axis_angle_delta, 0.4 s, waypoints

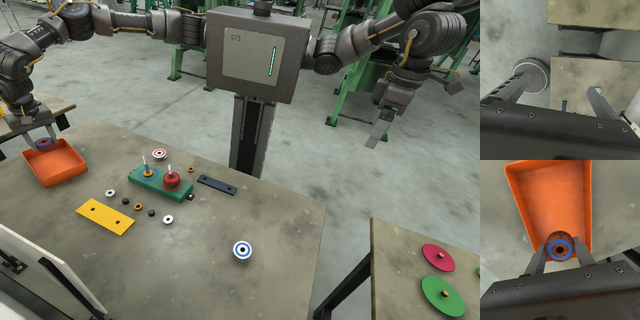R 553 -592 77, 0 0 -100, 93 -37 0, 50. L 441 389 338, 0 0 -100, 96 -28 0, 110. Base. Camera 984 183 612, -74 -16 -65, -28 95 10

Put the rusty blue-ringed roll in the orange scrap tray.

right position: 0.1 0.1 -0.9; rotation: 0.83 -0.45 -0.33 0.3; gripper: 4.0
left position: 0.0 0.1 0.0
base: 0.0 0.0 0.0
